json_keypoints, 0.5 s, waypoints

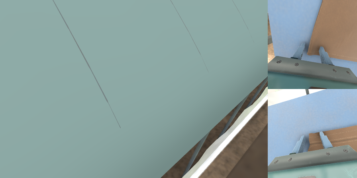R 740 -93 19, 60 -16 -79, -25 -97 0, 50. L 356 125 16, 1 0 -100, -26 -97 0, 50. Base. Camera 974 -1456 1065, -43 62 -66, 81 58 2
{"right": {"points": [668.0, -74.1, 113.3, 748.7, -58.8, 19.0, 730.8, -126.9, 19.0]}, "left": {"points": [354.3, 125.1, 135.8, 347.0, 91.5, 15.7, 365.1, 158.7, 15.9]}, "base": [0.0, 0.0, 0.000]}

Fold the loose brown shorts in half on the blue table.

{"right": {"points": [667.2, -74.9, 109.4, 747.9, -61.9, 15.3, 730.2, -127.1, 15.4]}, "left": {"points": [354.3, 123.8, 132.4, 347.5, 91.4, 12.3, 364.7, 155.5, 12.4]}}
